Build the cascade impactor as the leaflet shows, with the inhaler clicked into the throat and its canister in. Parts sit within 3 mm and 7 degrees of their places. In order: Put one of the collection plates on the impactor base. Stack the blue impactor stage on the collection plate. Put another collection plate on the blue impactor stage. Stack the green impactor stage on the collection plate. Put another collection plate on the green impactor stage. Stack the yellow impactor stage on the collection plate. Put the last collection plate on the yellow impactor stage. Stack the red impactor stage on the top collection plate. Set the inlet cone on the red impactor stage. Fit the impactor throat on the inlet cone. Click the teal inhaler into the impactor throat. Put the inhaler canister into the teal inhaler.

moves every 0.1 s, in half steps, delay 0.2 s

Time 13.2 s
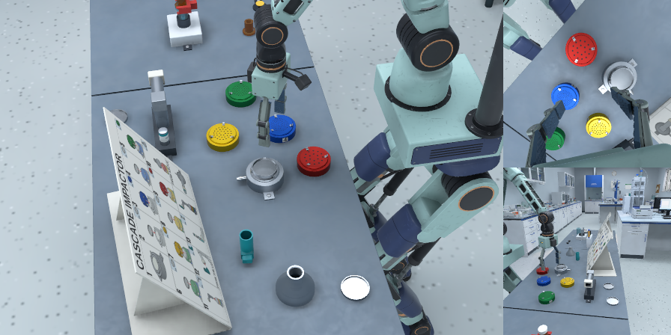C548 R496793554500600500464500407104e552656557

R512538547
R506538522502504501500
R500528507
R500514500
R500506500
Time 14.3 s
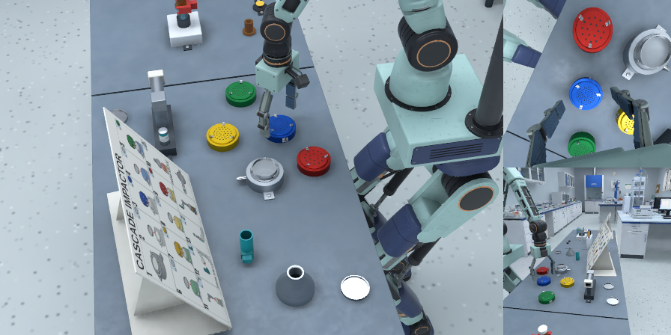C548 R499802567500600500445500416104e545658560

R503536502
R500530500
R500518500
hold
hold
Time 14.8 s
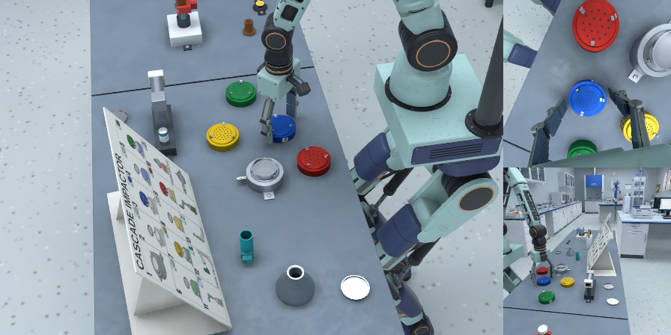C548 R500809568500600500445500416096e539661560

hold
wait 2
R500500500500500500460
R500500500500500500460
R500500500500500500460
R500500500500500500460
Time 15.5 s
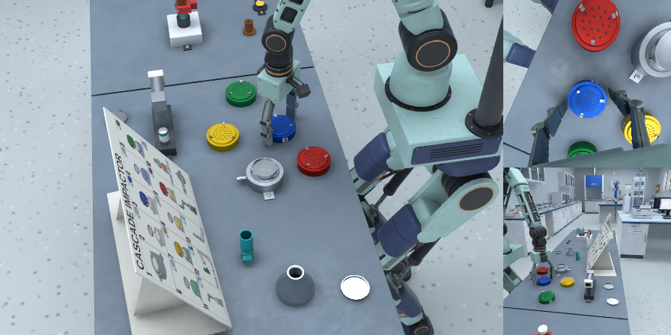C548 R500810568500600500445500416093e538661560

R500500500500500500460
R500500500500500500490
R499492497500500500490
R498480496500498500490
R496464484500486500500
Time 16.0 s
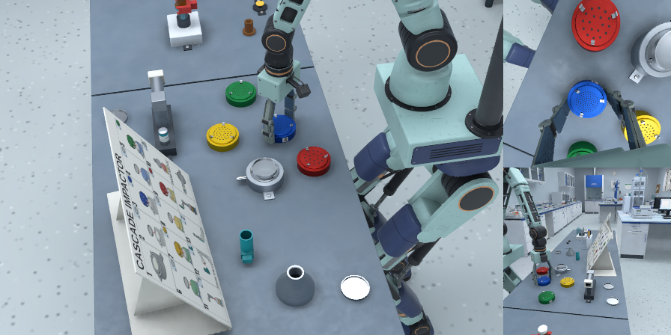C548 R500810568500600500445500416079e538661560

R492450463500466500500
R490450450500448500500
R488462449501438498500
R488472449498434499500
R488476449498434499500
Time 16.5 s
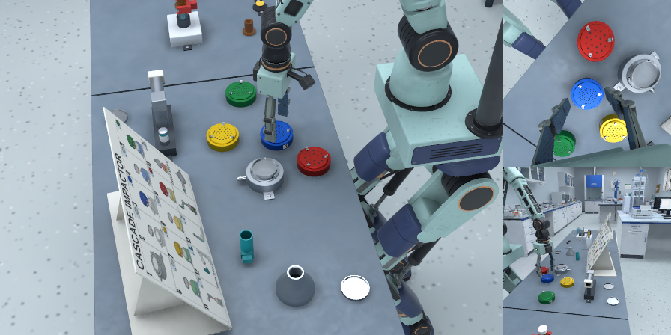C548 R498799559500600500472500404080e547657559

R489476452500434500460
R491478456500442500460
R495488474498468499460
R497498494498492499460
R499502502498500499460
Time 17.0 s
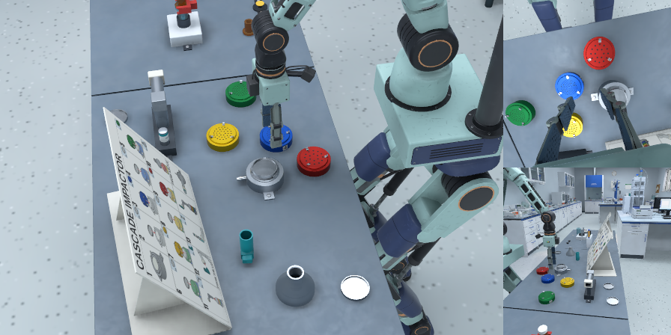C548 R495792547500600501529501404054e551656558

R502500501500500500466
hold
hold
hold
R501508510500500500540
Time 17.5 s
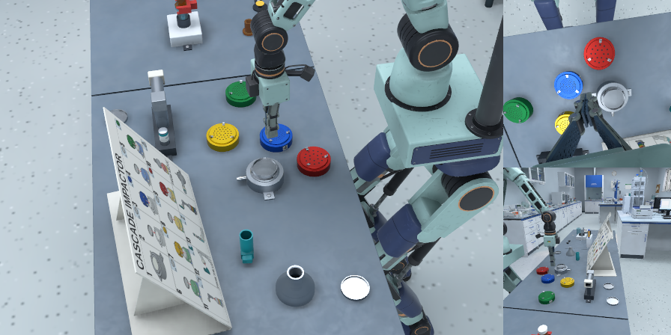C548 R495792547500600500531500405000e551656558

R503516523500498500540
R506530538500492500540
R507538548500490500540
R506534545500490500540
R504524533499494502540
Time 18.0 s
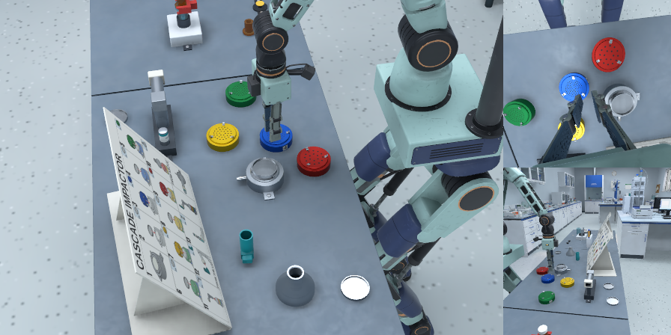C548 R496797553500600500534500406030e549657559

R502514520499498502540
R503508511500498500538
R501504505
R501502503
hold
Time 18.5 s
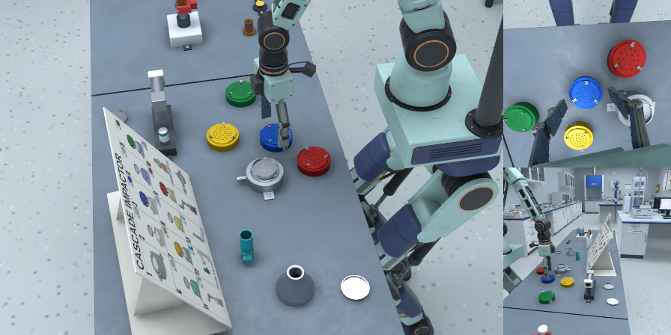C548 R497802559500600499538500408104e544658562

hold
hold
R503516502500502500492
R505530503
R502534504
R502530501
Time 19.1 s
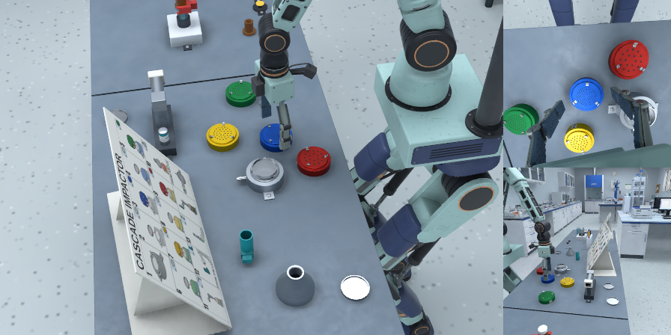C548 R497805560500600500537500407102e543659562

R500518500
hold
hold
hold
R500500500500500500460
R500500500500500500460
